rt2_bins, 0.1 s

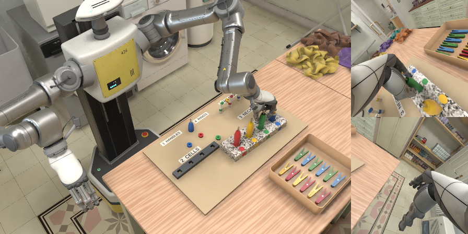R 553 -454 249, 0 0 -100, 98 -17 0, 104, tips 9 -10 133, 25 112 135, 7 113 135, -11 113 131. L 720 258 112, 1 -1 -100, -43 -90 1, 19, tips 14 -26 134, 16 -76 135, 7 -47 80, -11 -44 71. Base. Camera 1128 -572 1076, -51 45 -73, 70 71 -6

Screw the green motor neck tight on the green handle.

0 128 128 128 128 128 128 0 128 128 128 128 128 128 128 128 128 128 128 128 128 128 128 129 129 169 208 128 128 128 128 128 128 128 128 128 128 128 128 128 128 128
